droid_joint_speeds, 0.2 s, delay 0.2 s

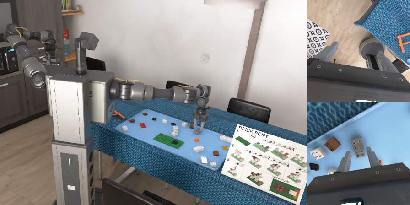R joints 75 78 -85 60 -81 2 -72, 381 -729 53, 0 0 -100, -59 -81 0, 44. L joints -31 135 40 115 -72 33 147, 444 389 312, 0 0 -100, 0 -100 0, 110. Torso joints 674. Base. Camera -1428 -602 1025, 91 10 -41, 14 -99 7

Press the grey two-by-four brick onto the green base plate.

[0.00, 0.00, 0.00, 0.00, 0.00, 0.00, 0.00, 0.60, 0.00, 0.00, 0.00, 0.00, 0.00, 0.00, 0.00, 0.00, 0.000, 0.000, 0.000, 0.00]
